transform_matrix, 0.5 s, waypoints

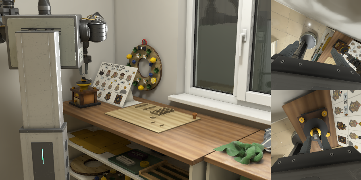R 647 -100 233, 0 0 -100, 58 -81 0, 33. L 409 307 564, -1 0 -100, 79 -61 -1, 110. Base. Camera -1752 -443 666, 97 -1 -23, -1 -100 -1
right matrix: 0.811 0.584 0.002 0.647 0.584 -0.811 -0.001 -0.100 0.001 0.002 -1.000 0.233; gripper: 0.033
left matrix: 0.614 0.789 -0.009 0.409 0.789 -0.614 0.004 0.307 -0.002 -0.010 -1.000 0.564; gripper: 0.110
base: 0.000 0.000 0.000

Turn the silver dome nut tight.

right matrix: 0.743 0.670 0.002 0.647 0.670 -0.743 -0.001 -0.101 0.001 0.002 -1.000 0.231; gripper: 0.000
left matrix: 0.614 0.789 -0.010 0.409 0.789 -0.614 0.004 0.307 -0.003 -0.010 -1.000 0.563
